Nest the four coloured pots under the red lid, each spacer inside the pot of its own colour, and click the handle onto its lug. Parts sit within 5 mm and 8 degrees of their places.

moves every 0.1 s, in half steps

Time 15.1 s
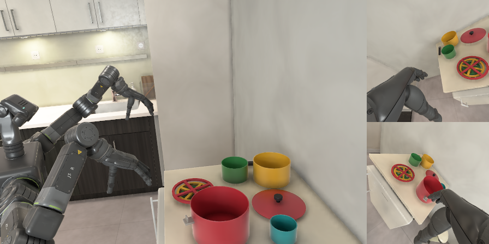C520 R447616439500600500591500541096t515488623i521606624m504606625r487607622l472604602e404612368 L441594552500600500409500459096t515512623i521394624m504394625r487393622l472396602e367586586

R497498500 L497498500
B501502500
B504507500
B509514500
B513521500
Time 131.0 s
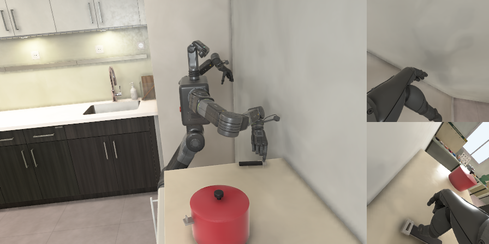C520 R586665564499600499492499400035t515512624i515581625m506543574r490540566l479539560e544606531 L578614797501600500422500438096t515512623i521394624m504394625r487393622l472396602e495610796

R529518544e557506528
R517510527e531504515
R507504511501500498500
hold
hold
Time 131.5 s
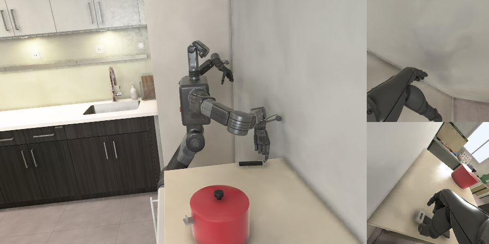C520 R592669573500600499492499400035t515512624i515581625m506543574r490540566l479539560e553607535 L578614797500600500422500438096t515512623i521394624m504394625r487393622l472396602e495610796

hold
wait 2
R501502496
hold
R501502496
hold
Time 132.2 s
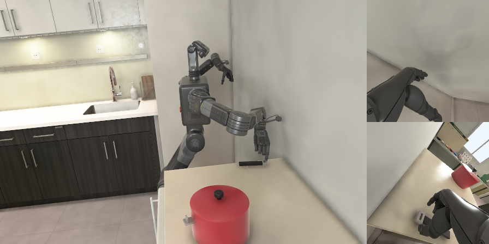C520 R591669572500600500492500400035t515512624i515581625m506543574r490540566l479539560e552607535 L578614797500600500422500437096t515512623i521394624m504394625r487393622l472396602e495610796

hold
hold
R500512500500498500500
R500526500
R500536500
R502534501
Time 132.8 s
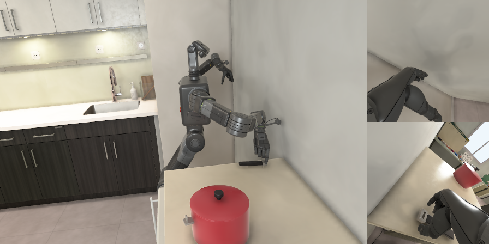C520 R591673573500600500493500400035t515512624i515581625m506543574r490540566l479539560e552609535 L578614797500600500422500437096t515512623i521394624m504394625r487393622l472396602e495610796

R503528500
R501518498
hold
hold
R501500498
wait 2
Rt500505500i500495500
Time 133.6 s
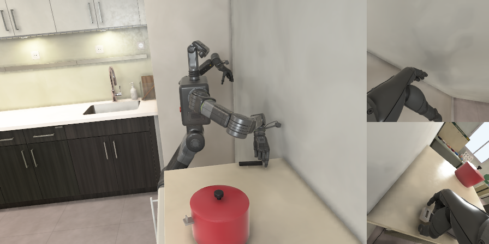C520 R591678573500600500493500400035t515512624i515581625m506543574r490540566l479539560e553611535 L578614797500600500422500437096t515512623i521394624m504394625r487393622l472396602e495610796

hold
Rt500505500i500495500
Rt500504500i500495500
Rt500504500i500494500
Ri500494500
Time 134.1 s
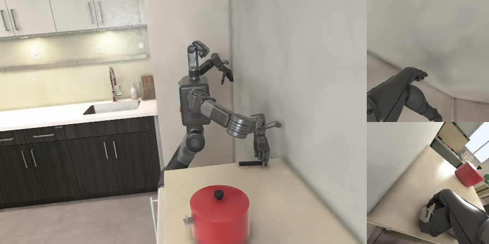C520 R591678573500600500493500400025t515518624i515573626m506543574r490540566l479539560e553611535 L578614797500600500422500437096t515512623i521394624m504394625r487393622l472396602e495610796

Rt500504500i500494500
Rt500504500i500494500
Rt500504500i500494500
Rt500504500i500494500
Rt500506499i501493498
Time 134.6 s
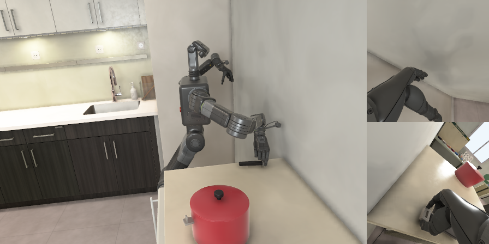C520 R591678573500600500493500400017t515522625i515566626m506543574r490540566l479539560e553611535 L578614797500600500422500437096t515512623i521394624m504394625r487393622l472396602e495610796

Rt501521494i503479492m500500498r500500498l500501498
Rt503535487i506466484m500500497r500500497l501500497
Rt504540483i507463481m500500497
Rm500500497r500500497l501500497
Ri507463481m500500497r500500497
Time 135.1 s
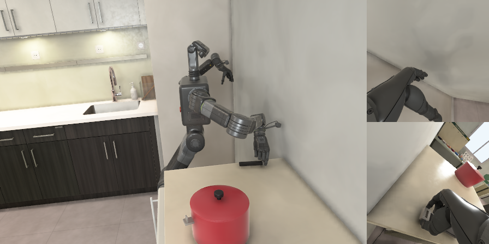C520 R591678573500600500493500400014t515525624i516565625m506543571r490540563l479539557e553611535 L578614797500600500422500437096t515512623i521394624m504394625r487393622l472396602e495610796

Rm500500497l500500497
Rm500500497r500500497l500500498
hold
R501498498m500500497r500501497l500501498
R501490498
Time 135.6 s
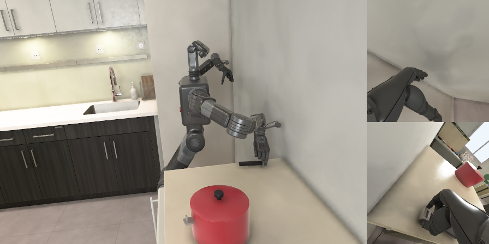C520 R591678573500600500493500400014t515525624i515565625m507544566r490540559l479539554e553611535 L578614797500600500422500437096t515512623i521394624m504394625r487393622l472396602e495610796

R500478497
R494466488m500501498r499501498l500501499
R487456474502498501500
R475456451502496501500
R461460430500494503500m500501499r500502499l500501499
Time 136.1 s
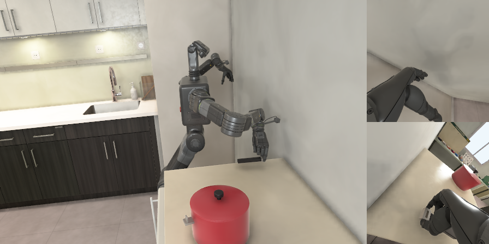C520 R587668566500600500495500400014t515525624i515565625m507545563r490541557l478541552e546607531 L578614797500600500422500438096t515512623i521394624m504394625r487393622l472396602e495610796

R451466414500494503500
R447466406500494503500
R444468404499494502500
R443466405499492502500
R443466408499492502500
